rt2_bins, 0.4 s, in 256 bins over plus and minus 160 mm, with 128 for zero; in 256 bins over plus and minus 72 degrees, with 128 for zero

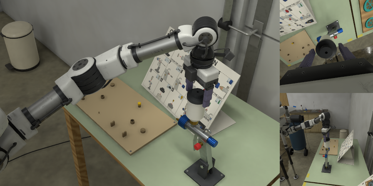R 745 -391 316, 0 -1 -100, -47 -88 1, 78. Base. Camera -36 -702 1030, 63 42 -65, 55 -83 -1

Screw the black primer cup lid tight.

0 128 128 124 128 128 205 74 128 128 128
